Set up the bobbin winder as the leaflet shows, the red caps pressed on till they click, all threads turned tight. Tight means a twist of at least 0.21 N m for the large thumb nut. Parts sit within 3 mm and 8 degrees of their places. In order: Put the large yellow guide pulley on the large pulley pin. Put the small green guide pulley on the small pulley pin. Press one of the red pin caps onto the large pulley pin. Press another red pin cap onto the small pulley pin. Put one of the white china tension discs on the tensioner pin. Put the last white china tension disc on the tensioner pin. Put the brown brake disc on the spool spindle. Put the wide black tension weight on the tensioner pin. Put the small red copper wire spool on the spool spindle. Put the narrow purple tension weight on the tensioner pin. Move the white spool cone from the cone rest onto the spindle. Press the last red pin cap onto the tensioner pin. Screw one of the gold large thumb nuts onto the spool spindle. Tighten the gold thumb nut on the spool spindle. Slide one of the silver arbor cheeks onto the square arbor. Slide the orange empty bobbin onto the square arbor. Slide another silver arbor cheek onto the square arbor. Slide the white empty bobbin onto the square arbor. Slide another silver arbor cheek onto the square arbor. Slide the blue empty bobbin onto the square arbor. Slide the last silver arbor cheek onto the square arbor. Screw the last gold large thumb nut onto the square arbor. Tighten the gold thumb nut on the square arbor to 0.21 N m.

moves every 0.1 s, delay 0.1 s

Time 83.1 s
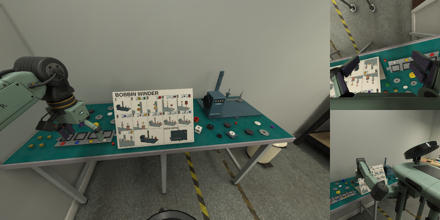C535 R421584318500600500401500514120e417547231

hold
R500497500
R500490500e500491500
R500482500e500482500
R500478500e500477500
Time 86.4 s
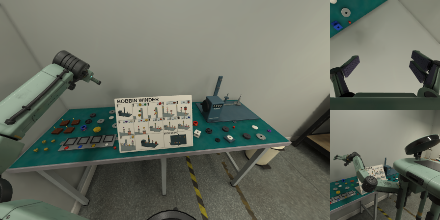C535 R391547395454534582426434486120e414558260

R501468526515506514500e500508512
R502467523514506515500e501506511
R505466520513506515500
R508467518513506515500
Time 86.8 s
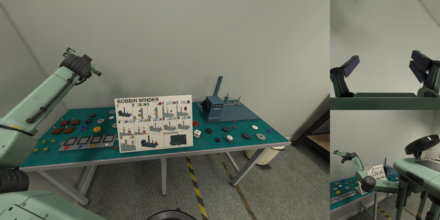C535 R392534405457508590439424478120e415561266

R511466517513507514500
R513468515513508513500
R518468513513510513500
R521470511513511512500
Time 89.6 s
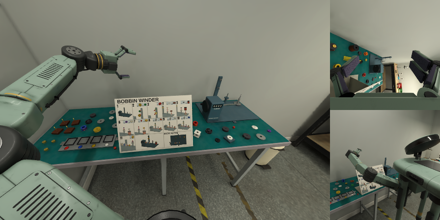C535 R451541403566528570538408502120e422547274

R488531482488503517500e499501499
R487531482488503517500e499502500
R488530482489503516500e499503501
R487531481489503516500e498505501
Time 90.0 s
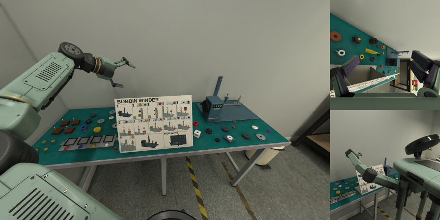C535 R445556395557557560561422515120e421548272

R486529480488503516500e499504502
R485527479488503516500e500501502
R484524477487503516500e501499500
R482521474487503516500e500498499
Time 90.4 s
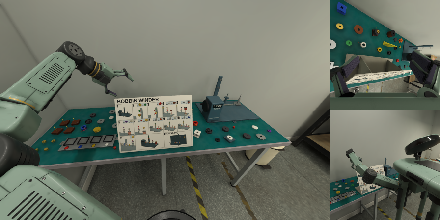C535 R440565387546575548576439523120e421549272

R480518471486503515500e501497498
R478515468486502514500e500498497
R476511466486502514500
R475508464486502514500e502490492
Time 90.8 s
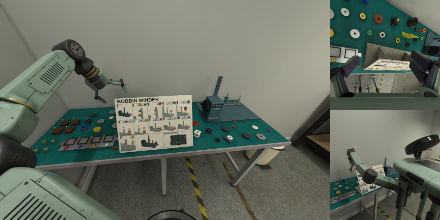C535 R430573373527592529588464530120e421548270

R474507462485502514500e501493493
R474507463485501514500e499498494
R476506466486501513500e498502496
R479505469488501511500e498501495
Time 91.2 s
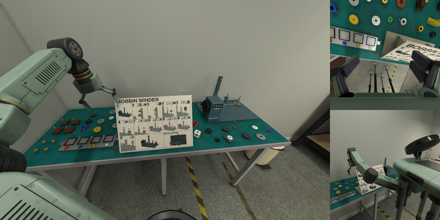C535 R419576358509599510594488533120e420547267

R485504477491501508500e499499496
R490502486494501505500e499501499
R495502493
hold
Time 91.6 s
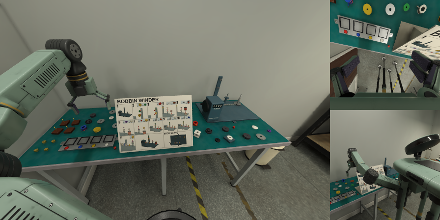C535 R415577351501600501595499532120e420547266

hold
R501499501500500501500
hold
R500500500
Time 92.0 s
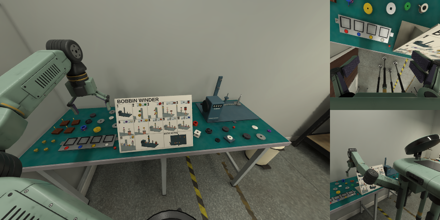C535 R415577351500600500595500532120e420547266

hold
Re496511505
Re494519508
Re495518508
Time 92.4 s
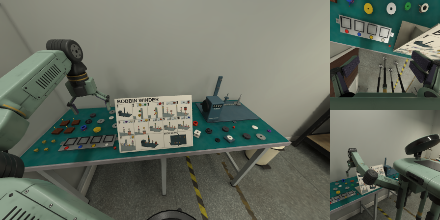C535 R415577351500600500595500532120e419548267

hold
hold
hold
B505501506
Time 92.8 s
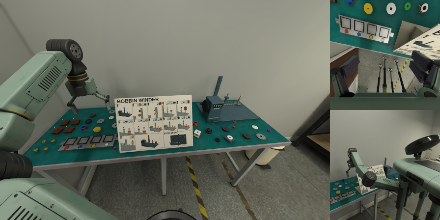C535 R415577351500600500595500532120e418553268

B517503519
B533506538
B547510553
B554512561
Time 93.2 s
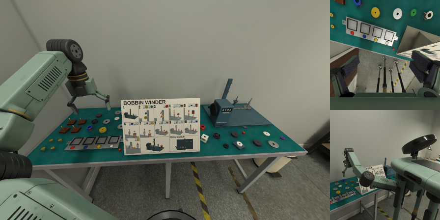C535 R415577351500600501595500532120e418553268

B554512560
B545509551
B532506536
R501499499500500500500 B515503517
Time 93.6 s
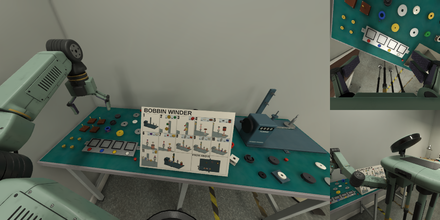C535 R415577351500600500595500532120e419553267

R501498498
hold
hold
hold
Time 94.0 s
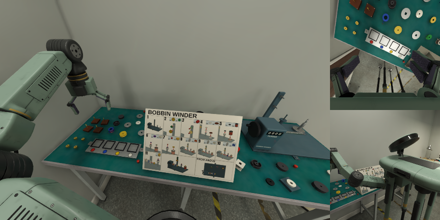C535 R415577351500600500595500532120e418553269

hold
hold
R502506503500500500460e501497499
R505514507500499500460e502495499
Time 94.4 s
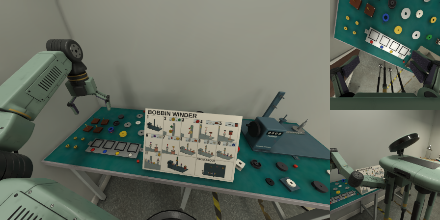C535 R415578351500600500595500532120e418552268

R508525513500499500460e501500503
R511533517500498500460e498512509
R513539520500498500460e497518513
R514542521500498500460
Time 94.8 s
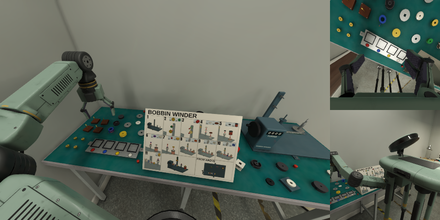C535 R418588357500600500594500535096e418554270

R514542522500498500464
R514543522
R513542522501498500500
R513542520501498500500
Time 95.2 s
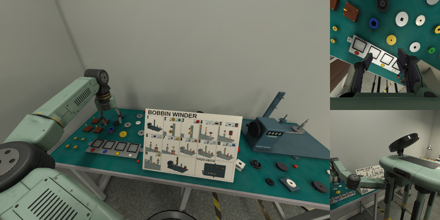C535 R424606366500600499593500537059e418562277

R510542516
R507539511500499500500
R503528505
R502519502
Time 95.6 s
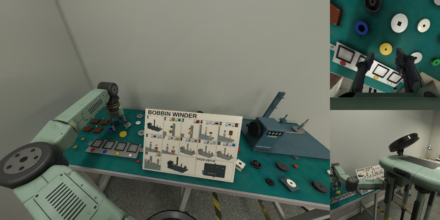C535 R428623371500600499592500539056e419570282

R500509500
hold
hold
R500500500
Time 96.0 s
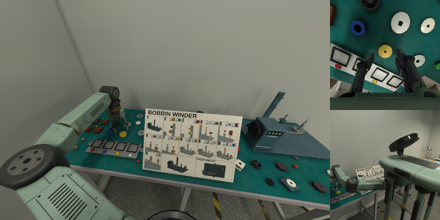C535 R428626372500600500592500539056e418572282

R500501500
R500507500
R501513500501501500500
R501519500
R501519499
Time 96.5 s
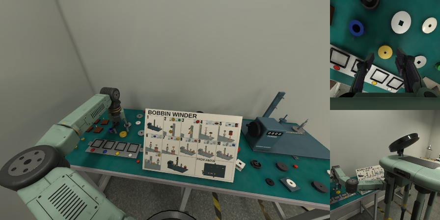C535 R428630372500600500592500538056e418575282

R500516500
R500511500
R500506500
hold
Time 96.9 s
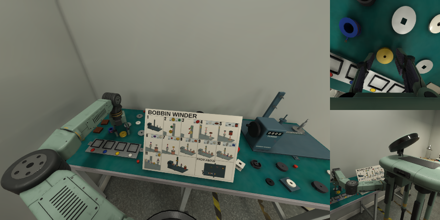C535 R428636372500600500592500538056e418577282

R500500500
R500500500500500500478
hold
hold
hold
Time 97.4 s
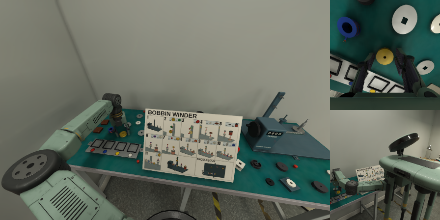C535 R428636372500600500592500538048e418577282

hold
hold
hold
hold
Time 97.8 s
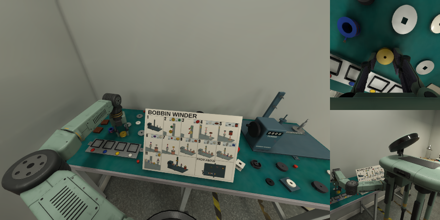C535 R428636372500600500592500538042e418577282

hold
hold
R500490500
R500479500
R502464500
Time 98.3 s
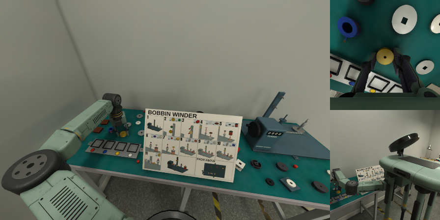C535 R428634372500600501592500538042e418575281

R507455501501500499500
R519453503503499499500
R531458505504499499500
R543464507506499498500
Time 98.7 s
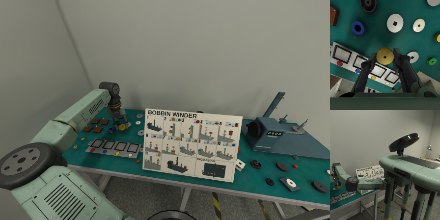C535 R434616372501600504592498539042e419566282

R548470508507499497500
R549473507507499497500
R549473507507499497500e507492509
R551473508507499497500
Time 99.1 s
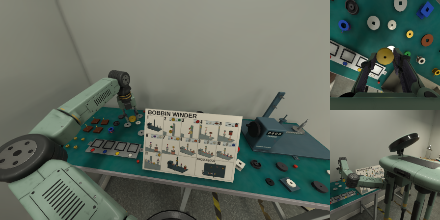C535 R453603375504599513591491540042e422561284

R550473508507499497500
R550474507508499497500
R551475506508499498500
R552477505508499498500
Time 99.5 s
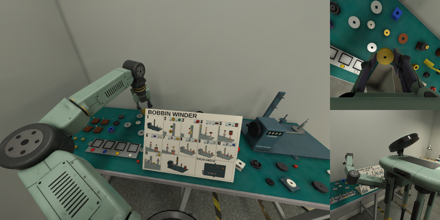C535 R474592378507597524590484540042e426556289

R553480503508499498500
R554483501508498499500
R556486498508498500500e517494519
R556489496509498501500e518501523
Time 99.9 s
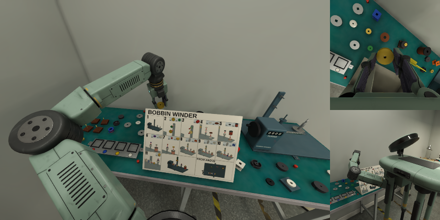C535 R496584379507594535589478540042e433551295

R556492494509499501500e520500523
R556494493509499501500e524501526
R557495492509499502500e528498526
R555497494509499502500e531500527
